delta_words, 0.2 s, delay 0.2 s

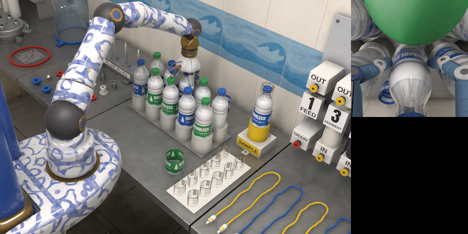R 75 881 1295, -2 100 -1, -25 1 97, 64, tips 0 -39 146, 35 20 147, -36 20 146. Base. Camera 1027, 2 62 78, 100 -4 0

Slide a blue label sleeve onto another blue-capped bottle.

R right 1 down 8 tipaway 0 close 15t500503500i497498500m502499499 B500500500
